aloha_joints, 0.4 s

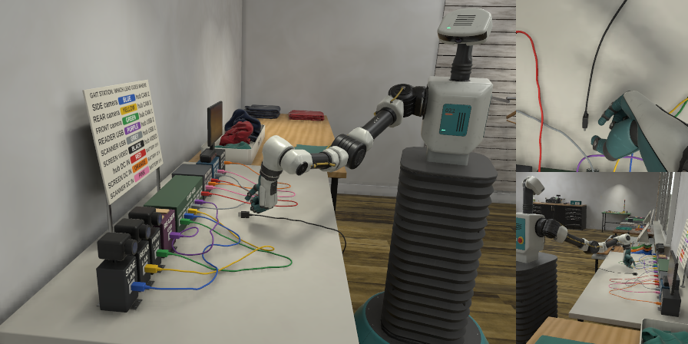R joints 59 25 43 -6 -99 -98, 509 -584 866, -23 -81 -54, 9 53 -84, 10, tips 15 29 124, 15 65 125, 7 44 74, -10 40 66, -21 39 60. Torso joints 283. Base. Camera 1624 -132 1325, -89 -35 -28, -37 93 2
[1.029, 0.445, 0.746, -0.107, -1.733, -1.718, 0.10, 0.015, 0.029, 0.124, 0.015, 0.065, 0.125, 0.007, 0.044, 0.074, -0.010, 0.040, 0.066, -0.021, 0.039, 0.060, 0.283, 0.000, 0.000, 0.000]

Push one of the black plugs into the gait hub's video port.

[0.914, 0.595, 0.979, 0.231, -1.725, -1.517, 0.18, 0.015, 0.024, 0.124, 0.015, 0.069, 0.125, 0.007, 0.044, 0.074, -0.010, 0.040, 0.066, -0.021, 0.039, 0.059, 0.283, 0.000, 0.000, 0.000]
